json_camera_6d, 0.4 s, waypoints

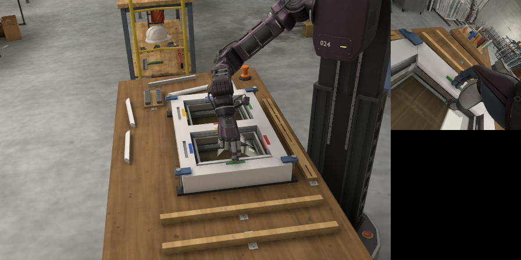R 120 71 1306, 6 86 50, 15 49 -86, 32, tips 12 17 104, 20 62 106, 6 62 106, -9 33 55, -18 33 50. Base. Camera 1675, -5 -85 -52
{"arm": {"position": [0.120, 0.071, 1.306], "rotation": [0.988, -0.122, 0.097, 0.145, 0.493, -0.858], "gripper": 0.032, "thumb": [0.012, 0.017, 0.104], "index": [0.020, 0.062, 0.106], "middle": [0.006, 0.062, 0.106], "ring": [-0.009, 0.033, 0.055], "little": [-0.018, 0.033, 0.050]}, "base": [0.000, 0.000, 0.000]}

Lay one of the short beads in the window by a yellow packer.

{"arm": {"position": [0.117, 0.043, 1.289], "rotation": [0.988, -0.122, 0.096, 0.133, 0.347, -0.928], "gripper": 0.031, "thumb": [0.012, 0.017, 0.104], "index": [0.020, 0.061, 0.105], "middle": [0.005, 0.062, 0.106], "ring": [-0.009, 0.033, 0.055], "little": [-0.018, 0.033, 0.049]}, "base": [0.000, 0.000, 0.000]}
